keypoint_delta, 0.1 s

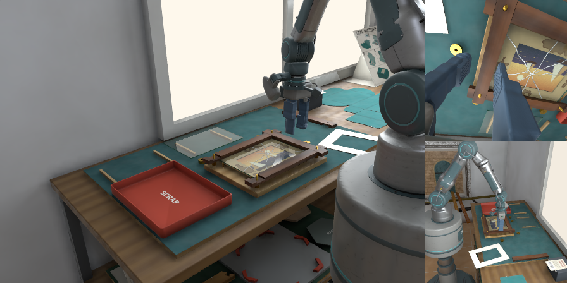R 221 458 1100, -6 100 -5, -77 -8 -63, 42. Base. Camera 557, -2 40 91, 100 6 0

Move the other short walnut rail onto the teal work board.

R498506495499501499499500499 B500500500
